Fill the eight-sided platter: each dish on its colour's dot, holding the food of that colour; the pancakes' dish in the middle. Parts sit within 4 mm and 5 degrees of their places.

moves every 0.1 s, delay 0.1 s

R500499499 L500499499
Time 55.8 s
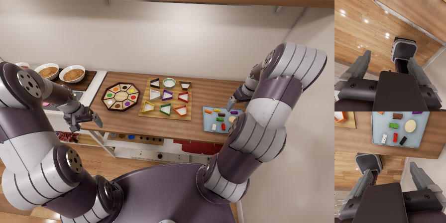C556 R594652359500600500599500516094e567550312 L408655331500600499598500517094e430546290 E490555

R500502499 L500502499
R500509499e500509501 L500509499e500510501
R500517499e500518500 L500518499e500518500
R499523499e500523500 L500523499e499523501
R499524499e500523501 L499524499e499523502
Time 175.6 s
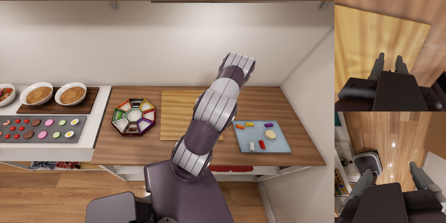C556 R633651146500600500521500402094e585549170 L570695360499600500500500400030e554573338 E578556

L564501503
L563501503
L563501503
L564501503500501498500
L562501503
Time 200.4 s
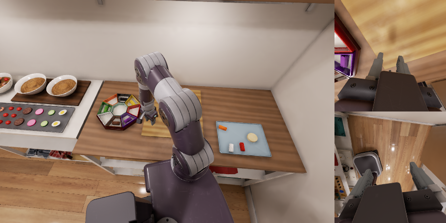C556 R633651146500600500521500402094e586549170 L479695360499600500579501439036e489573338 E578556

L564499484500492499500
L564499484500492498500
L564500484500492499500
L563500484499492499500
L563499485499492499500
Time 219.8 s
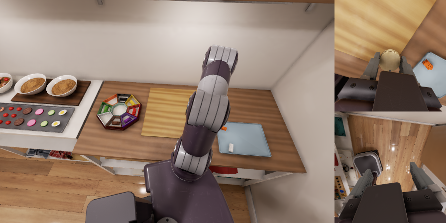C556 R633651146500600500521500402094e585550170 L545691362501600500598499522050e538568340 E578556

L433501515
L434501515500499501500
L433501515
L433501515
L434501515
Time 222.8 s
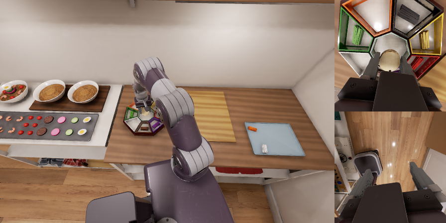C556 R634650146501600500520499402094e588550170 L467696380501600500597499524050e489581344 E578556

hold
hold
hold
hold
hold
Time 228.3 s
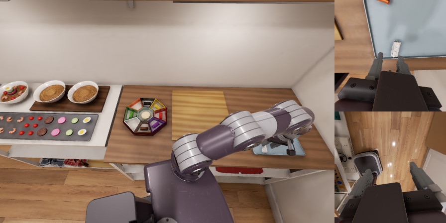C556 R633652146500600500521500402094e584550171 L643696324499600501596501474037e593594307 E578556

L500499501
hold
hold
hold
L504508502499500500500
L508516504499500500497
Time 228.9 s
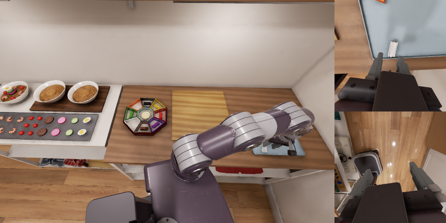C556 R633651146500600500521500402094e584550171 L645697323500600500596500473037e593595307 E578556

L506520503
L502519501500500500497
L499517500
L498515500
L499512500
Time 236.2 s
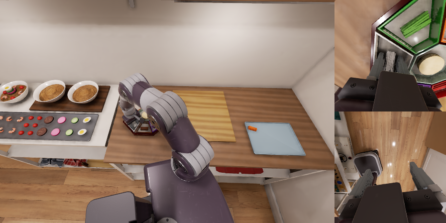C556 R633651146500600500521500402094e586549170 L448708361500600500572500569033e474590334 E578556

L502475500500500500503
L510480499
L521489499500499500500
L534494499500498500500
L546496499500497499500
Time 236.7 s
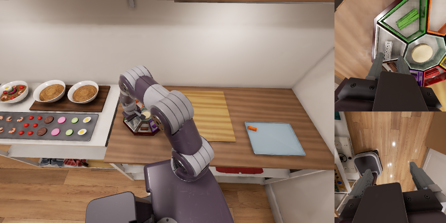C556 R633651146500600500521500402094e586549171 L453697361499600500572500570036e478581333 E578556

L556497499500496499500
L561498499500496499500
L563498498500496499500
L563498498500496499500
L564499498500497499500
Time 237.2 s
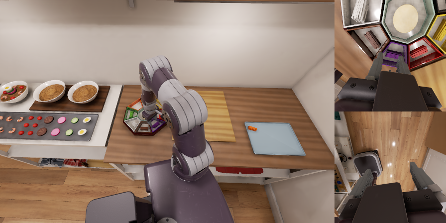C556 R633651146500600500521500402094e586549170 L478695361499600500567500574036e495574336 E578556

L564499499500497499500
L564499499500496499500
L564499498500496499500
L564500498500496498500
L563500498500496498500
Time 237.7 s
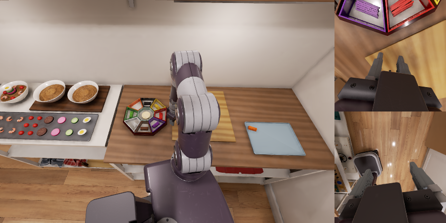C556 R633651146500600500521500402094e586549170 L516695360499600500562501579036e518571339 E578556

L564500498500496499500
L564500498500496499500
L564500498500496498500
L565500498500496498500
L564500498500496498500
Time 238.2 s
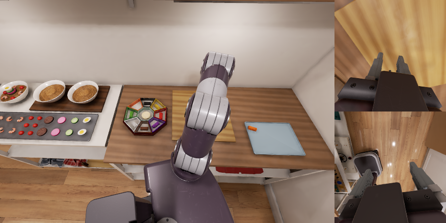C556 R633651146500600500521500402094e585549170 L549695359499600500556501583036e541572337 E578556

L564500499500496498500
L564500498500496498500
L563501498500496499500
L563501498500496499500
L564501498500496498500
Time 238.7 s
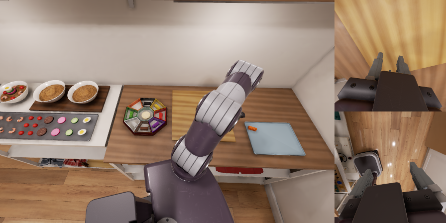C556 R633651146500600500521500402094e585549170 L583696359499600500549500587036e561577332 E578556

L564501498499496498500
L563502499499497499500
L563502499500497499500
L562502498500496498500
L556503498500496498500
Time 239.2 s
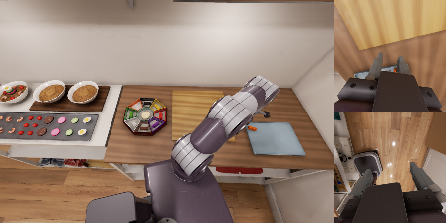C556 R633651146500600500521500402094e585549170 L617697358499600500543501590036e578590328 E578556

L549503499500497499500
L535504499501498499500
L523506500501499498500e511524498
L511504500
L503501500
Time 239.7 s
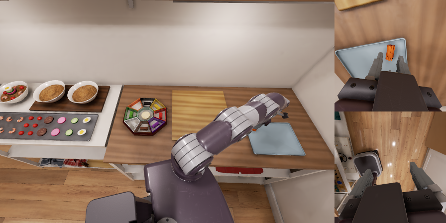C556 R633651146500600500521500402094e584549170 L639699358499600500539500592036e588608326 E578556

hold
hold
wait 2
L498499501
hold
L498499500
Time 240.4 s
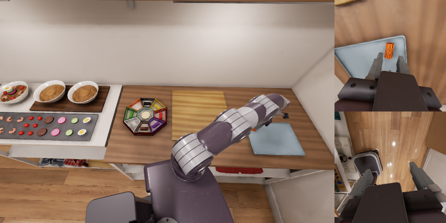C556 R633651146500600500521500402094e585549170 L640700358500600500539500592036e588609326 E578556

hold
hold
L497510499500496500497
L496520498500493500500
L497521498500495500497
L499516499
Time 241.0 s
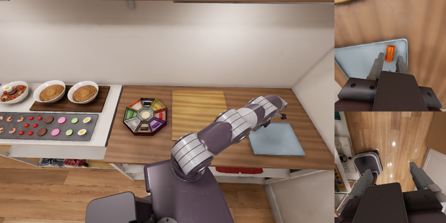C556 R633651146500600500521500402094e585549170 L639705358500600500534500594033e588612326 E578556

L499512500
L499507500500501499497
L499503500
L499500500500500500497
hold
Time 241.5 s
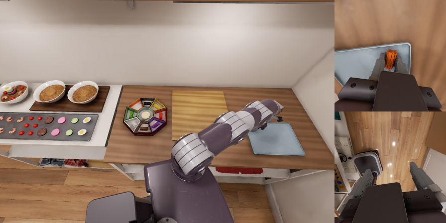C556 R633651146500600500521500402094e585549170 L639711357500600500533500594027e588618326 E578556

L499499499500500500497
hold
L499498500
L499494500
L499488500
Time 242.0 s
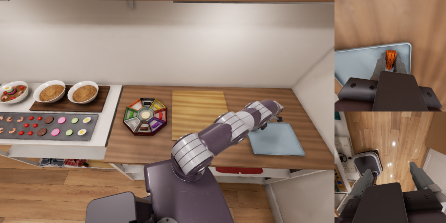C556 R633651146500600500521500402094e585549170 L639711357500600500533500594024e588618326 E578556

L498482500
Re501501500 L496478500e501475501
Re501501501 L489477501500498500500e499468503
Re500501500 L479479504500496500500e494465505
Re501502500 L466482508500494500500e487461508
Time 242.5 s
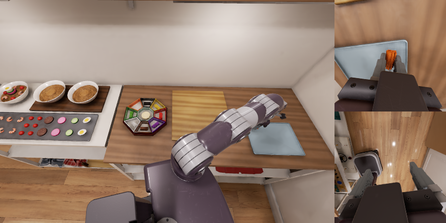C556 R633651146500600500520500402094e585549170 L637702358500600500532500595024e588606327 E578556

L454485510500493500500
L444489512499491501500
L438494513499490501500
L436497514500490501500
L436498514500490501500
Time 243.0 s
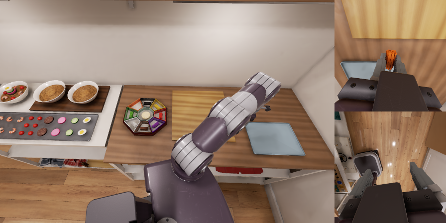C556 R633651146500600500520500402094e585550170 L616695362501600500520500598024e577586333 E578556

L435498515500490501500
L435498514500490501500
L436499514500489501500
L436499514500489501500
L436499514500490501500
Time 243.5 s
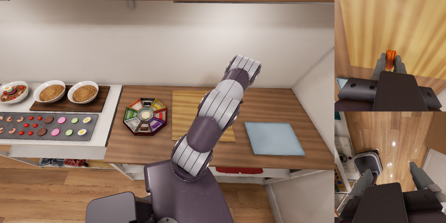C556 R633651146500600500521500402094e585550170 L579694370501600500499500600024e559576341 E578556

L436499514500490501500
L436499515500490501500
L435500514500490501500
L434500514500489501500
L435500514500489501500
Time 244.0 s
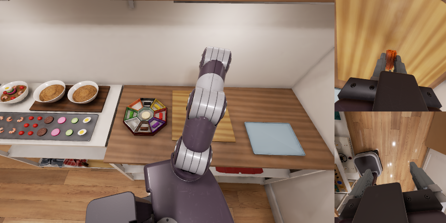C556 R633651146500600500521500402094e585550170 L545694377501600500480500598024e537573348 E578556

L436500514501490501500
L436500514501490501500
L435500514500490501500
L435501514500490501500
L434501514500489501500
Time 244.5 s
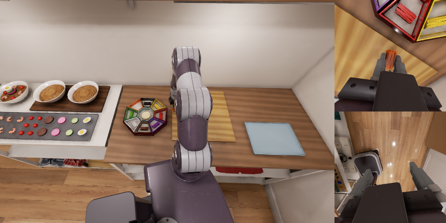C556 R633651146500600500521500402094e585550170 L512694384501600500461501592024e514575351 E578556

L435501514500489501500
L435501514500490501500
L436502514500490501500
L436502514500490501500
L436502513501490501500
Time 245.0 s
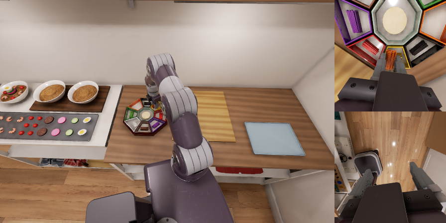C556 R633651146500600500521500402094e586550170 L478695392501600499444501583024e494584351 E578556

L442503512501491501500
L451503510500492501500
L463504507500494502500
L476505505501496502500
L488504503501498501500
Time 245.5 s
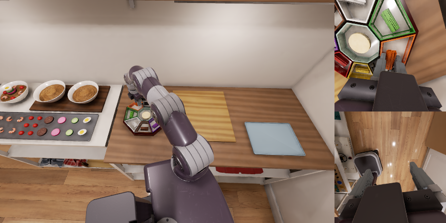C556 R633651146500600500521500402094e586550170 L450697397501600499432501573024e480598350 E578556

hold
hold
hold
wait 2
L501499499
hold
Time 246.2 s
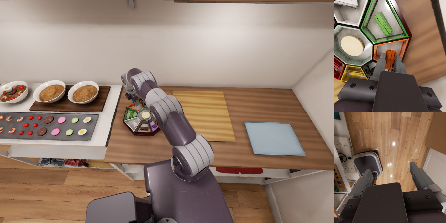C556 R633651146500600500521500402094e586550170 L447698398500600500431500572024e479602350 E578556

hold
hold
L501505500
L502512501
L501517501
L500517500
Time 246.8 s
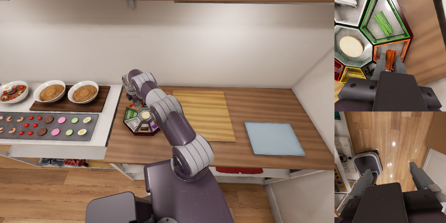C556 R633651146500600500521500402094e586550170 L448700398500600500431500572024e479604351 E578556

L500514499
L501510499
L501506500
L500503500500500500509
hold
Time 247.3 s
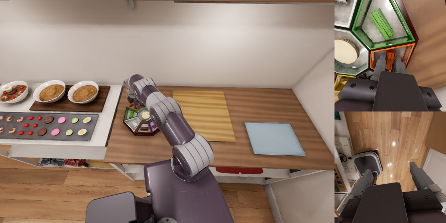C556 R633651146500600500521500402094e586550170 L448708398500600500431500572024e479611351 E578556

hold
hold
L500498499
L501491499
L501483499
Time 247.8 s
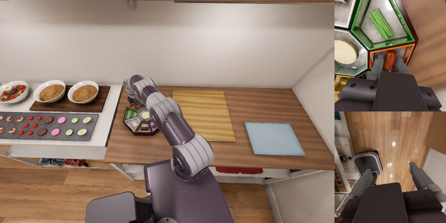C556 R633651146500600500521500402094e586550170 L448708398500600500431500572033e479611351 E578556

L501476499
L501469499500500500540
L506449497500500500540
L512429494500500500530
L521421490
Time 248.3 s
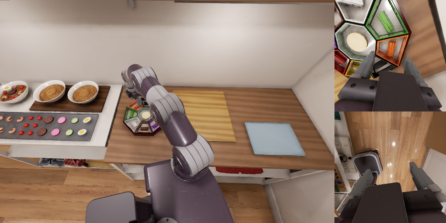C556 R633651146500600500521499402094e586550170 L449693398500600500430500572072e480596349 E578556

L528427487
L534454484
L536483484
L533500486
L529504488
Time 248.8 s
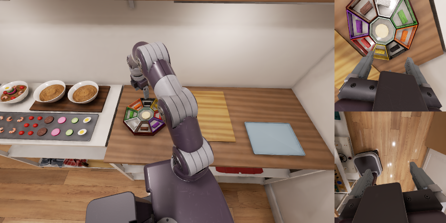C556 R633651146500600500521500402094e586550171 L465664391499600501431499572080e491567342 E578556

L522506490
L515507493
L507504496
hold
hold
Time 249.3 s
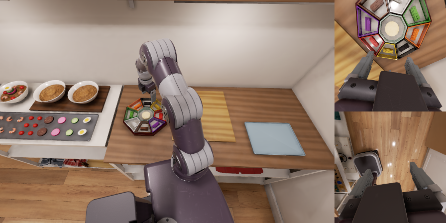C556 R633651146500600500521500402094e586550170 L473667388500600500431500572080e495564340 E578556

hold
L499506498500503500488
L497514496500507500500
L493523493500511500500
L490531491500515500500
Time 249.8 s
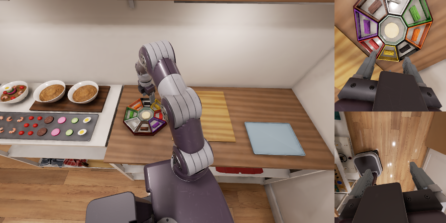C556 R633651146500600500521500402094e586550170 L472672387500600500436500577068e495565341 E578556

L489538489500517500500
L488541488500519500500
L489538489500518500500
L490533490500515501500
L493524493501511501500
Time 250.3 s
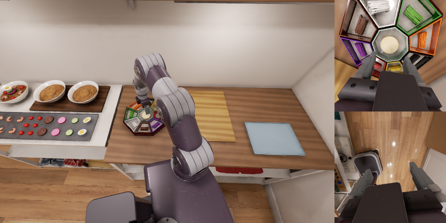C556 R633651146500600500521500402094e586550170 L467692381501600499464501593068e488578345 E578556

L496515495501508500500
L498506497500504500500
hold
hold
L500508500
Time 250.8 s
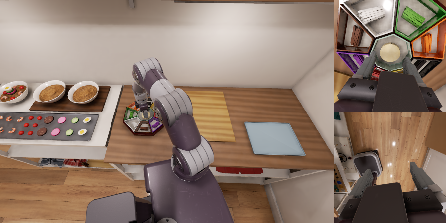C556 R633651146500600500521500402094e586550170 L465698379501600500473501596068e485583346 E578556

L500517501
L500519500
L500517500
L501514499
L500509500501500501500
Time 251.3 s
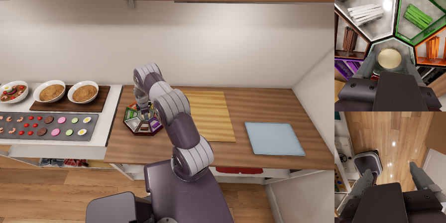C556 R633651146500600500521500402094e586550170 L465706379501600499473501596068e484590347 E578556

L500504501
L500500501500500500486
L500499500
hold
hold
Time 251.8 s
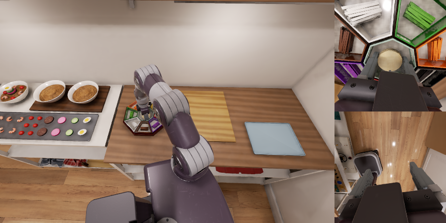C556 R633651146500600500521500402094e586550170 L465708380500600500473500596056e484592348 E578556

L500499500500500500497
hold
L500499500501500500511
hold
L500499499500500500500
hold
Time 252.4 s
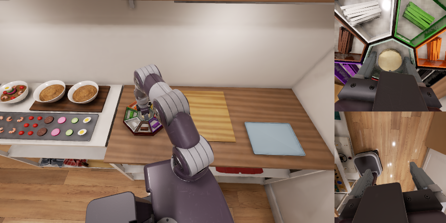C556 R633651146500600500521500402094e586550170 L465708380500600500473500596066e484592348 E578556

hold
L500493499
L500485499
L501479499
L501477500
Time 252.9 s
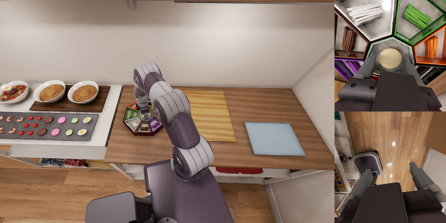C556 R633651146500600500521500402094e586550170 L465704380500600500473500596066e484589347 E578556

L500480500
L499485499500501500466
L496489495499507499500
L491491492497514497500
L484493487496523495500
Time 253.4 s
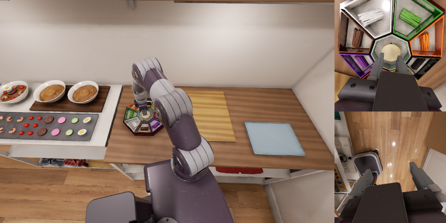C556 R633651146500600500521500402094e586550170 L464696379501600499480501598032e485582345 E578556

L479495481495532493500
L475498478495538491500
L473499476496541489500
L475500477497539489500
L478502480498534490500
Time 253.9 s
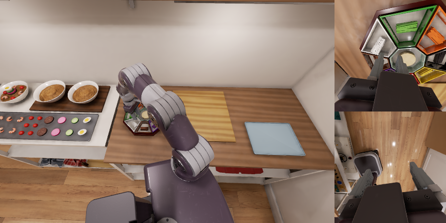C556 R633651146500600500521500402094e586550170 L452694368514598487543506590032e475585341 E578556

L484505486499525492500
L490506491499516494500
L496504495499508497500
hold
hold
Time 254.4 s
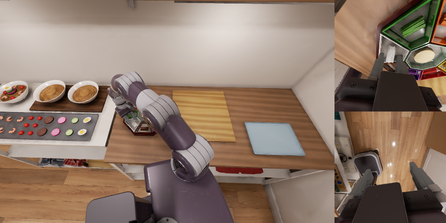C556 R633651146500600500521500402094e586550170 L445697363520596480571500570032e469593339 E578556

hold
hold
L503507499501500501500
L506515498502499502500
L506517498
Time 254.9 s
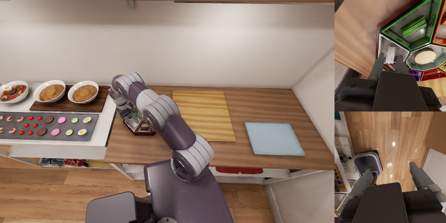C556 R633651146500600500521500402094e586550170 L446699362519596481571500570032e469593339 E578556

L504515497
L503511497
L502507498500500500497
hold
L500500500500500500497
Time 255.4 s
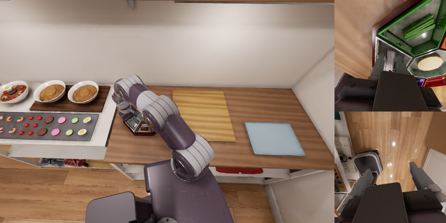C556 R633651146500600500521500402094e586550170 L448705361518597482570500571029e469597340 E578556

L500499500
L500500500501500500497
hold
L500499499500500500497
hold
hold
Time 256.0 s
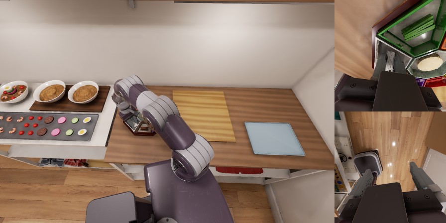C556 R633651146500600500521500402094e586550170 L448706361518597482570500571023e469597340 E578556

L500496501501500502500
L500492501504500504500
L499490501509501508500
L498491502514502513500
L498492502518502518500
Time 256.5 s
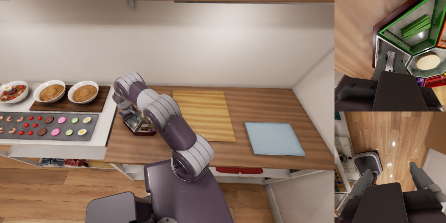C556 R633651146500600500521500402094e586550170 L447703362512599488571500571023e470591338 E578556

Re500501500 L497493502521500521500e510473490
L498495502519500518500
L499496502514500513500
L499498501507500507500
hold
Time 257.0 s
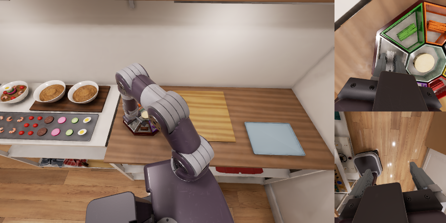C556 R633651146500600500521500402094e586550171 L446701363481596520572500570023e474580334 E578556

hold
hold
L500506501
L500512501
L500514500
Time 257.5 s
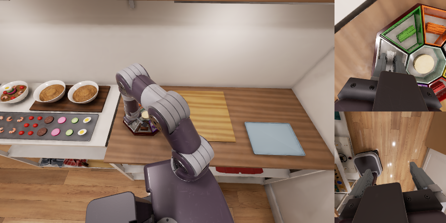C556 R633651146500600500521500402094e586550171 L446701363479595522572500570023e475581334 E578556

L500512500
L501508500
L501505500
L500503500
L500502499500501500509
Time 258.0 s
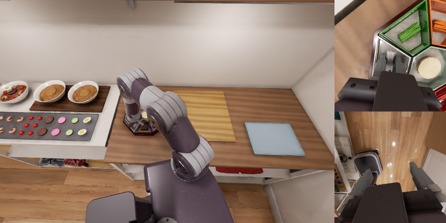C556 R633651146500600500521500402094e586550170 L446708363479595521572500570023e473586335 E578556

hold
hold
hold
L501499500
L501494500
L500487500
